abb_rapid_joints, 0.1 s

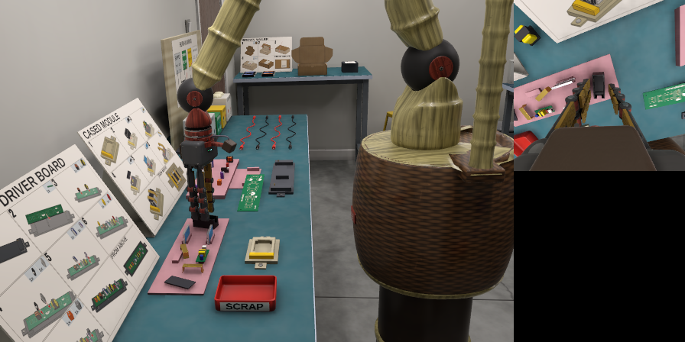R joints -7 23 33 93 0 31 26, 576 68 873, 0 0 -100, -34 -94 0, 38. Torso joints 261. Camera 394 1150 1339, 4 -94 -33, -100 -3 -4
MoveAbsJ [-6.9,23.1,33.1,92.8,0.5,30.7,26.2], vmax, fine, tool0;
g_MoveTo 38.4;
Set_torso [260.8];

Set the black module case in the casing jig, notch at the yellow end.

MoveAbsJ [-6.9,23.8,33.5,92.5,0.4,29.9,26.3], vmax, fine, tool0;
